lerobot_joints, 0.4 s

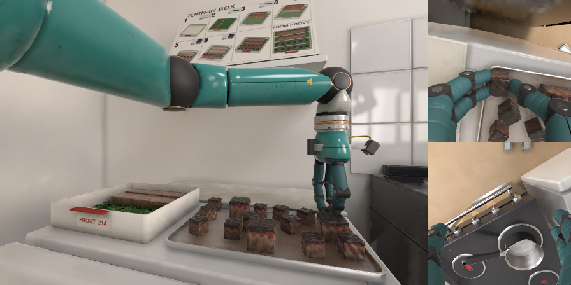R joints 133 76 -61 106 125 -115 -19, 389 -204 1169, 0 0 -100, 0 100 0, 126, tips 0 -75 146, 12 74 147, -12 74 147. L joints 102 55 -69 75 -90 91 -102, 607 200 881, 0 0 -100, -81 -58 0, 19, tips 0 19 145, 12 -18 146, -12 -18 146. Torso joints 406. Base. Head 46 0. Camera 162 65 1007, 70 72 0, 72 -70 0
{"right_j1.pos": 133.2, "right_j2.pos": 76.4, "right_j3.pos": -60.8, "right_j4.pos": 105.7, "right_j5.pos": 125.4, "right_j6.pos": -115.1, "right_j7.pos": -19.3, "right_grip.pos": 100, "right_thumb_x.pos": 0.0, "right_thumb_y.pos": -74.9, "right_thumb_z.pos": 145.6, "right_index_x.pos": 11.5, "right_index_y.pos": 73.6, "right_index_z.pos": 146.7, "right_middle_x.pos": -11.5, "right_middle_y.pos": 73.6, "right_middle_z.pos": 146.7, "left_j1.pos": 102.4, "left_j2.pos": 54.5, "left_j3.pos": -68.8, "left_j4.pos": 74.7, "left_j5.pos": -90.2, "left_j6.pos": 91.1, "left_j7.pos": -101.6, "left_grip.pos": 15, "left_thumb_x.pos": 0.0, "left_thumb_y.pos": 18.5, "left_thumb_z.pos": 145.0, "left_index_x.pos": 11.5, "left_index_y.pos": -18.0, "left_index_z.pos": 146.1, "left_middle_x.pos": -11.5, "left_middle_y.pos": -17.9, "left_middle_z.pos": 146.4, "t1.pos": 406.0, "forward.pos": 0.0, "left.pos": 0.0, "turn_left.pos": 0.0, "pan.pos": 45.9, "tilt.pos": 0.0}

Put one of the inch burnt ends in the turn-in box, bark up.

{"right_j1.pos": 133.2, "right_j2.pos": 76.4, "right_j3.pos": -60.8, "right_j4.pos": 105.7, "right_j5.pos": 125.4, "right_j6.pos": -115.1, "right_j7.pos": -19.3, "right_grip.pos": 100, "right_thumb_x.pos": 0.0, "right_thumb_y.pos": -74.9, "right_thumb_z.pos": 145.6, "right_index_x.pos": 11.5, "right_index_y.pos": 73.6, "right_index_z.pos": 146.8, "right_middle_x.pos": -11.5, "right_middle_y.pos": 73.6, "right_middle_z.pos": 146.8, "left_j1.pos": 103.1, "left_j2.pos": 55.2, "left_j3.pos": -68.5, "left_j4.pos": 75.3, "left_j5.pos": -89.7, "left_j6.pos": 92.1, "left_j7.pos": -101.4, "left_grip.pos": 13, "left_thumb_x.pos": 0.0, "left_thumb_y.pos": 17.4, "left_thumb_z.pos": 144.7, "left_index_x.pos": 11.5, "left_index_y.pos": -16.0, "left_index_z.pos": 146.1, "left_middle_x.pos": -11.5, "left_middle_y.pos": -16.2, "left_middle_z.pos": 146.0, "t1.pos": 406.0, "forward.pos": 0.0, "left.pos": 0.0, "turn_left.pos": 0.0, "pan.pos": 45.9, "tilt.pos": 0.1}
